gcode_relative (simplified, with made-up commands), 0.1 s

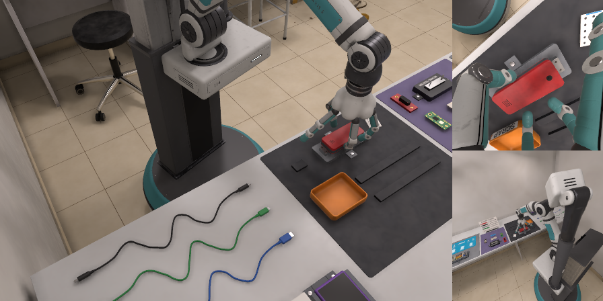R 590 13 54, 0 0 -100, 98 -20 0, 66, tips 0 -40 146, 112 -36 130, 24 34 146, -24 33 146, -112 -36 130. Base. Camera 884 -683 811, -48 44 -76, 70 71 -3

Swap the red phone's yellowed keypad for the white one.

G91 G1 X0.2 Y0.2 Z-5.3 A0.0 B0.0 C0.0 S50.4
M100 (thumb) 0.0 11.9 -4.6
M100 (index) -3.0 -0.2 3.0
M100 (middle) -5.7 -7.5 -3.6
M100 (ring) 4.8 -7.5 -3.5
M100 (little) 3.0 -0.2 3.0
